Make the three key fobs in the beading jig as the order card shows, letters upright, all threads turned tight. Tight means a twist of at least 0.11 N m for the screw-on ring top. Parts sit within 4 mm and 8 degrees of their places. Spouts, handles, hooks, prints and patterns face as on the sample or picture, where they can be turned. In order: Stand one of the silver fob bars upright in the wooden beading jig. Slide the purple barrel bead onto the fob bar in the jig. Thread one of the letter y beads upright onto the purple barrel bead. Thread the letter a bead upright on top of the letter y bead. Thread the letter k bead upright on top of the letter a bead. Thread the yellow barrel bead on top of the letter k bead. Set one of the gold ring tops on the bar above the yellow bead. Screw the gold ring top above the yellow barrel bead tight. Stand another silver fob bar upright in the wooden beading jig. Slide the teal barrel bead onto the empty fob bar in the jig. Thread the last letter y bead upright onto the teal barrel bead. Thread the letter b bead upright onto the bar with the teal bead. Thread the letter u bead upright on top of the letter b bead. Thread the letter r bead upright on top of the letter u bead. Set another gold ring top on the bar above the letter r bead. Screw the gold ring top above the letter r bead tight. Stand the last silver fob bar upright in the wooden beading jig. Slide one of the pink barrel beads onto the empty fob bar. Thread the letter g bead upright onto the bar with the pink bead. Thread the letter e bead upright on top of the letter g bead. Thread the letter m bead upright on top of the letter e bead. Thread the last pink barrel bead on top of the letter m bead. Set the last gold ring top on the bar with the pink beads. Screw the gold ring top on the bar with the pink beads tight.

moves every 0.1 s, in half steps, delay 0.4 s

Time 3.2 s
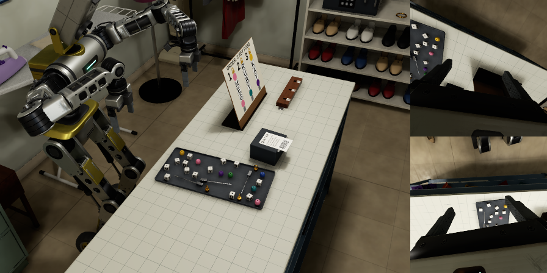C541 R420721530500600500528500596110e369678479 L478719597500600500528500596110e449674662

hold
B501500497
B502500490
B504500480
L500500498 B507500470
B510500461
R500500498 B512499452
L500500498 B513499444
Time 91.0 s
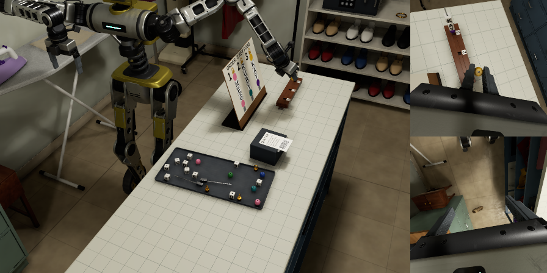C541 R357701590500600500591500459110e301649634 L593744634547581536560500420018e523652646

L498500498502500500500
L500500500
hold
L503500507500498500500
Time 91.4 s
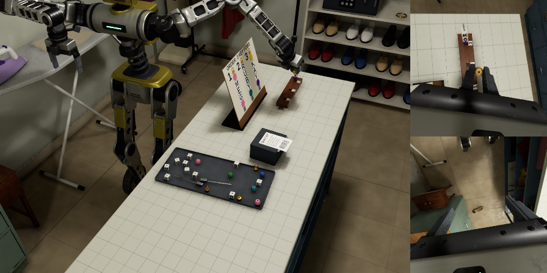C541 R358701590500600500591500459110e301649634 L597745647539583540572500431018e523656650

L512500543495484503500
L521502581493472505500
L526502599491466506500
L525502594491468506500
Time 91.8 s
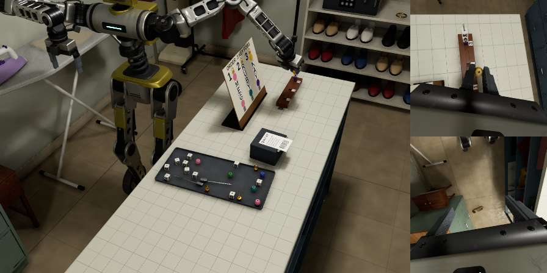C541 R358701590500600500591500459110e301649634 L597745647539583541572500431018e523656650

L517500570493476505500
L512500545496484501500
L506498522
L500500508500498500500
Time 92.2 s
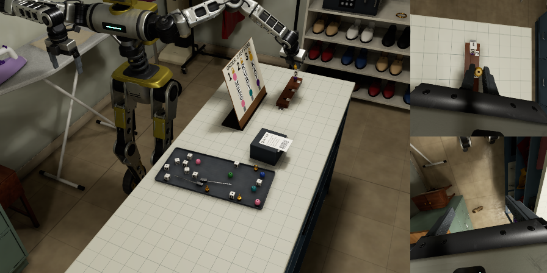C541 R358701590500600500591500459110e301649634 L601745661528586542583500444018e524662654

hold
hold
L508498512
L512500523
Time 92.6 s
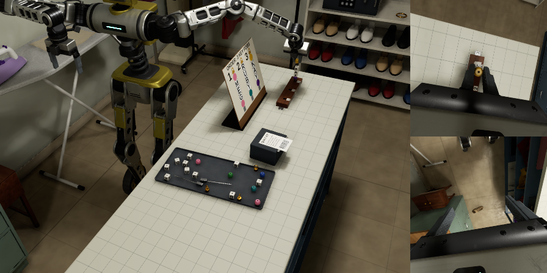C541 R358701590500600500591500459110e301649634 L603745672521588542590500456018e525670656

L509506518
L503510505
L500518498
L500526500
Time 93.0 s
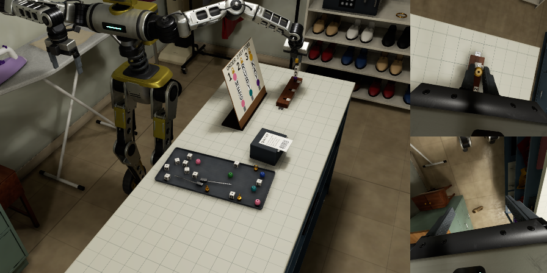C541 R357701590500600500591500459110e301649634 L604745673521588542590500456018e525671656

L502530500
L500526498
L500514500
hold
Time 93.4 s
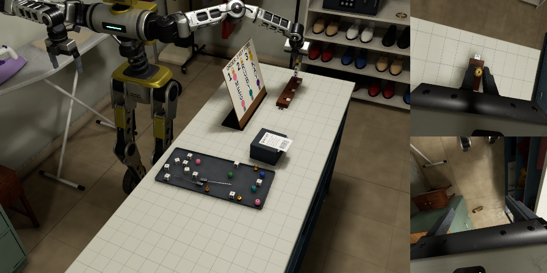C541 R357701590500600500591500459110e301649634 L605747676521588542590500456018e526674655

hold
hold
L500500500500500500512
hold
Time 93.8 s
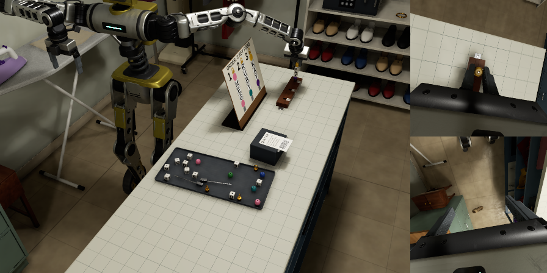C541 R358701590500600500591500459110e301649634 L605752676521588542590500456018e526678654

hold
hold
L495496493
L489486482
L487478463
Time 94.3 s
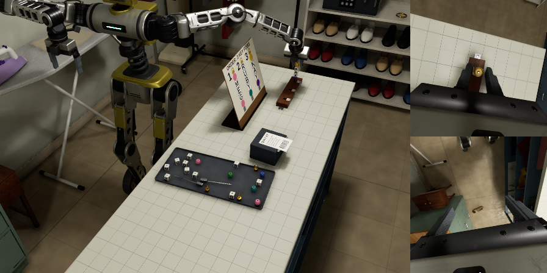C541 R358701590500600500591500459110e301649634 L605752676521588542590500456030e526678654

L485476440498504502500e498464500
L493490417493510505500e500480488
L506512403489514506500
L514526393486518508494
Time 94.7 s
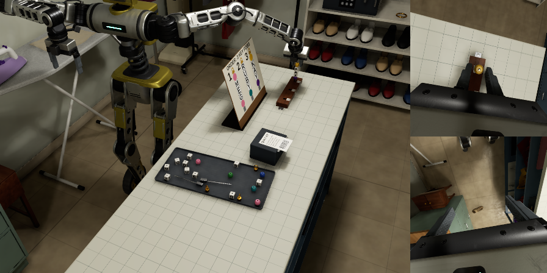C541 R358701590500600500591500459110e301649634 L604751674521588542590500456030e526675655

L513526388486520510500
L506522391488520508500
L500518390491520506500
L497514389491520506500
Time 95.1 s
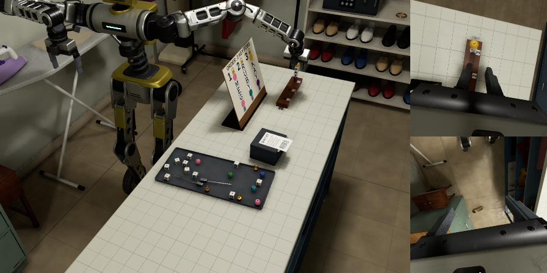C541 R357701590500600500591500459110e301649634 L603749658521591537587500450030e526671652

L493512389490518508500
L486510390493518507500
L484506391495520507500
L478504392495520507500
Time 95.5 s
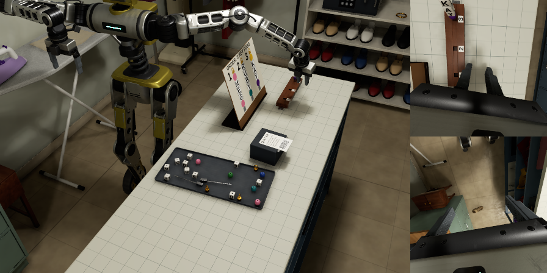C541 R358701590500600500591500459110e301649634 L604754633520595525578500438030e529677641

L475502394495520505500
L471498395495518505500e494508454
L467496396495518505500
L462496397495520503500
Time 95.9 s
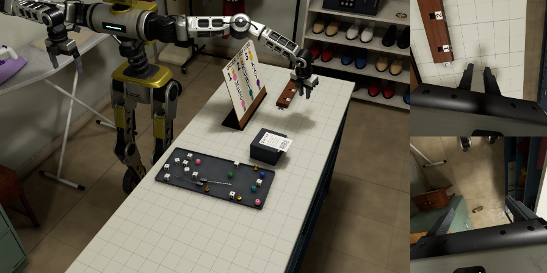C541 R358701590500600500591500459110e301649634 L602756609518597517568501427024e530680629

L460494399497520504500
L456494400497518504500
L454492400497518504500
L451492403499520504500
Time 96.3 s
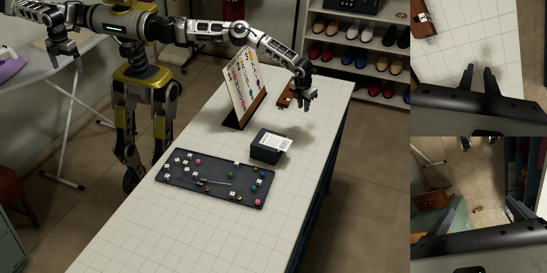C541 R358701590500600500591500459110e301649634 L596756586516598511557500418024e529682618

L446492406500522502500
L442492408498522502500
L439492411497522504500e475498450
L435494412499522504500e473498448
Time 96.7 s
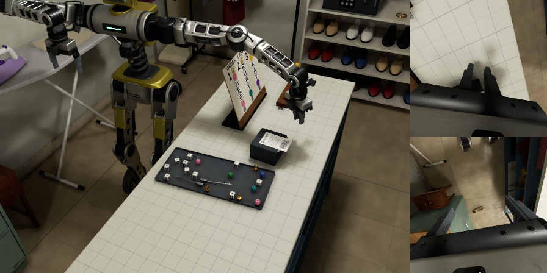C541 R358701590500600500591500459110e301649634 L586755564515599507545500411024e526682607

L430498416500524502500e474500452
L425502421500528502500e477502461
L420508428499530504500e478498465
L415518441499532508500
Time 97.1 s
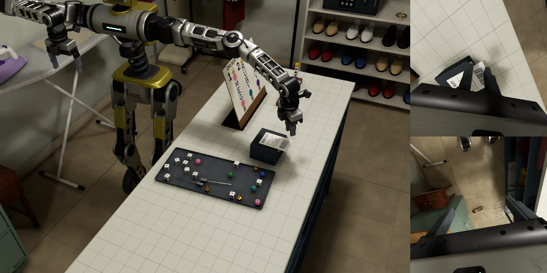C541 R358701590500600500591500459110e301649634 L574753544513599504529500404024e522682596

L416530458500534510500
L426544482500534510500
L438556507500534510500
L454554520500528510500
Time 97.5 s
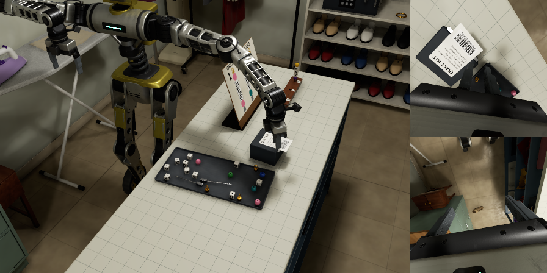C541 R358701590500600500591500459110e301649634 L558753527512599501510500400024e516682587

L470540519502520509500
L484522511501512506500
L493510505
hold
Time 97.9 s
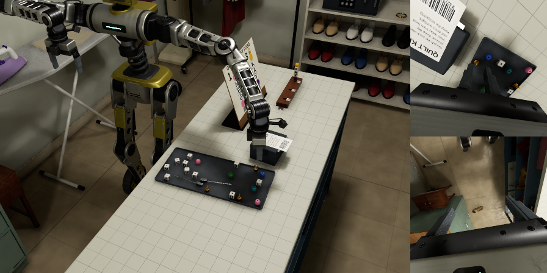C541 R357701590500600500591500459110e301649634 L542762522505600499484500401024e516683586

hold
hold
L505506497500504500500
L511514494500510500500
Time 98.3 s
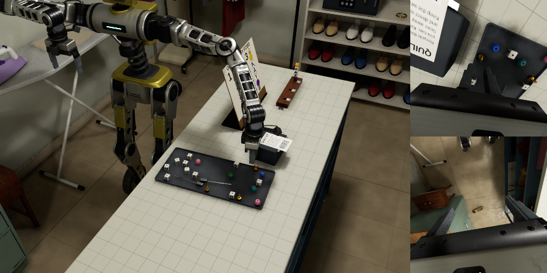C541 R357701590500600500591500459110e301649634 L537768524500600500474500404024e516684587

L516526491500514500500
L514534488500514500500
L509534494
L504528499500504500500
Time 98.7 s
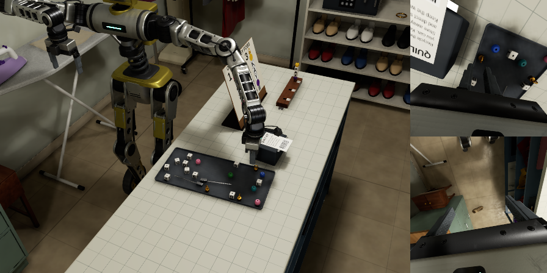C541 R358701590500600500591500459110e301649634 L538769524500600500472500404024e516684587

L502516500
hold
hold
L500500500500498500476
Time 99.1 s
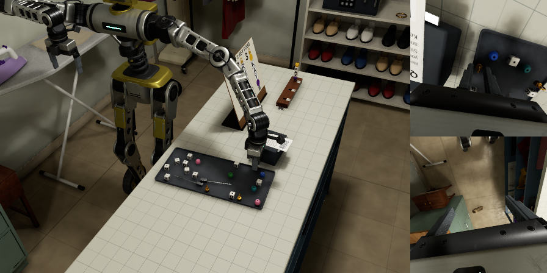C541 R358701590500600500591500459110e301649634 L540776523500600500464500407024e511690581

L500500500
hold
hold
hold
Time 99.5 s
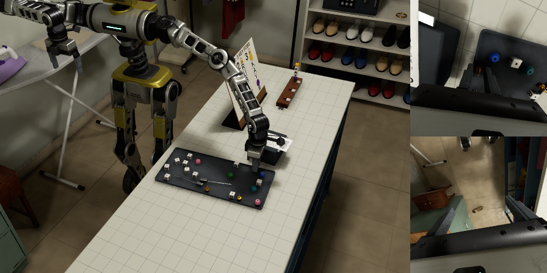C541 R358701590500600500591500459110e301649634 L540777523500600500464500407023e510691580

hold
L500486498
L500470498
L504444503500496498500
L507424507500490498500
L516412513499480496500
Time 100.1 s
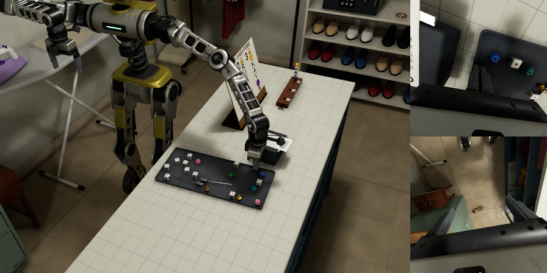C541 R358701590500600500591500459110e301649634 L541777523500600500465500407003e510691580

L525412521499472496500
L534418535500470498500
L542428549500470500500
L542442557500470502500
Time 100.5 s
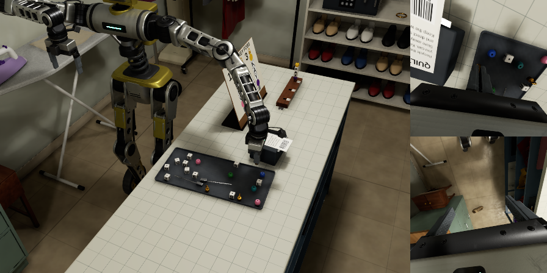C541 R358701590500600500591500459110e301649634 L541766523501600500468500405003e515685585

L539456560501472504500
L528472548501480504500e515508541
L516484532502488502500e507512526
L507494516
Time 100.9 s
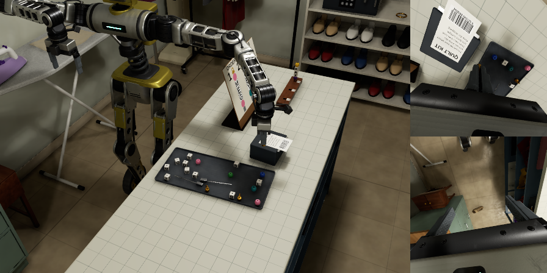C541 R357701590500600500591500459110e301649634 L548748530503600499489500401003e523681598

hold
L500502500500500500500
hold
L500500500 B500500501
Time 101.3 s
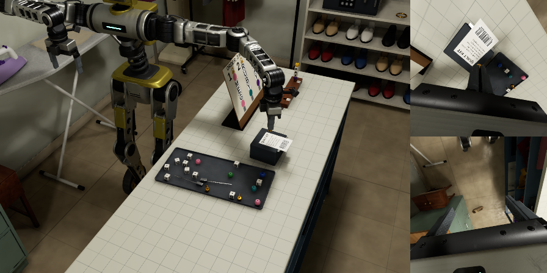C541 R358701590500600500591500459110e301649634 L554741540501600500504500400003e526683607

B500500509
B500500523
L502500500 B500500538
L504500503 B500500552
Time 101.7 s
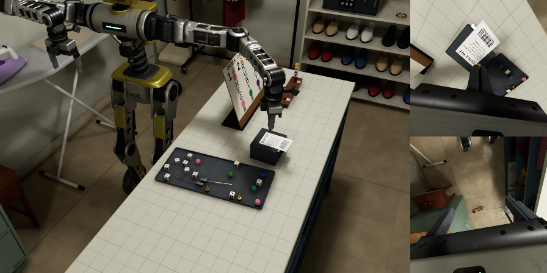C541 R358701590500600500591500459110e301649634 L555741541501600500505500400003e527683607

R502500498 B500500562
L502500502 B500500568
R502500500 B500500569
B500500567
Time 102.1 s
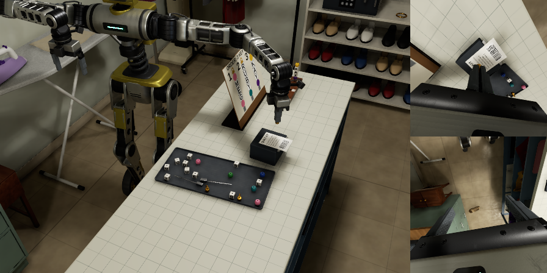C541 R364701586500600500594500466110e303649627 L564741553501600500513500401003e530683615

L500500500 B500500561
B500500551
B500500537
R498500500 L498500498 B500500522
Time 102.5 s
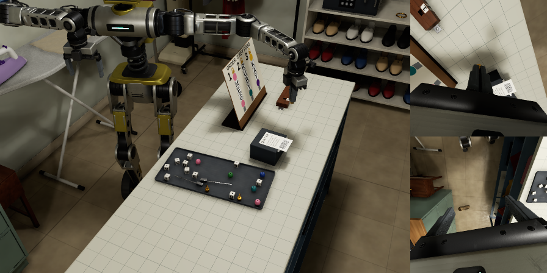C541 R381701578500600500599500486110e312648607 L584741588500600500533500406003e537683640

L499500496
R496500499 L497500495
hold
L500500500
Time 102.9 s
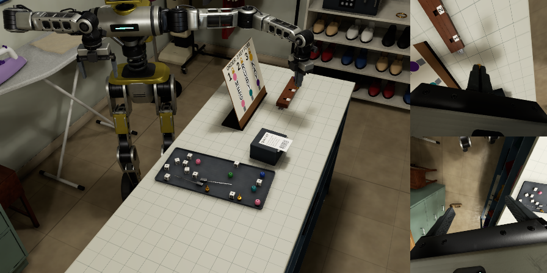C541 R394701575500600500600500500110e323648592 L593741613500600500546500411003e540683660

hold
hold
hold
L501500514500496500500
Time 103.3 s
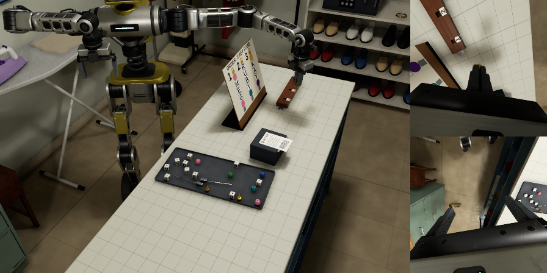C541 R393701575500600500600500501110e323649591 L593741613501600500546500411003e540683662

L506500532500490500500
L511502559500480500500
L515502580500472500500
L517502595500468502500
L516502599500466502500e484512552
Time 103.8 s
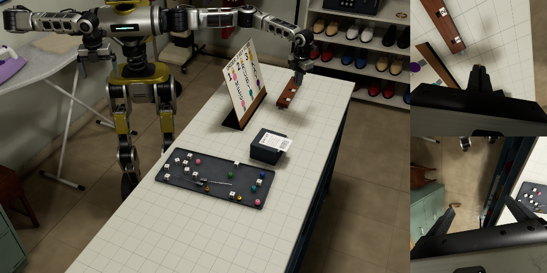C541 R393701575500600500600500501110e323649591 L593741614501600500547500412003e540683662

L518504601500466500500e485512548
L518504599500468500500e484510542
L518502599500468500500e485506536
L518502599500468500500
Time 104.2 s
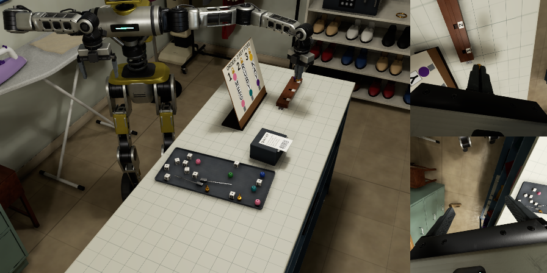C541 R393701575500600500600500501110e323649591 L596741630500600500563500422003e538684672

L516504597502468500500
L516504588502472498500
L512502565500480498500
L508500542500486500500
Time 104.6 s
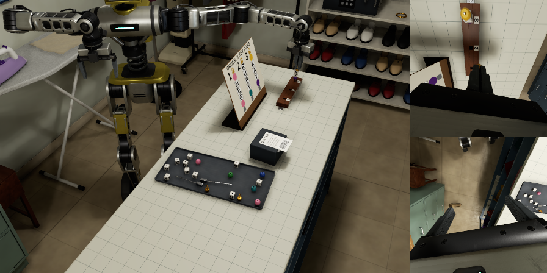C541 R393701575500600500600500501110e323648591 L600742652500600499580500441003e534686681

L505500519
L501500504
hold
hold
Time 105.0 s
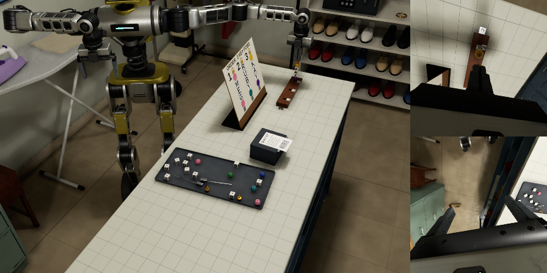C541 R393701575500600500600500501110e323649591 L603743670500600500591500458003e532686685

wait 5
L501504504
L504508509
L505510507
L501506504
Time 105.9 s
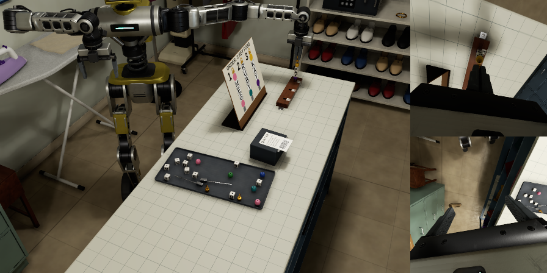C541 R393701575500600500600500501110e323648591 L603743673500600500592500461003e532685685

L500504502
L500504502
L500506500
hold
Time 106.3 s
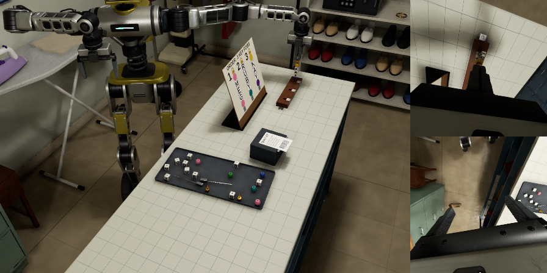C541 R394701575500600500600500501110e323648591 L604744674500600500592500461003e533686684

L500504500
L500504500500506498500
L500504500500546500500e498508500
L500502500500588500500
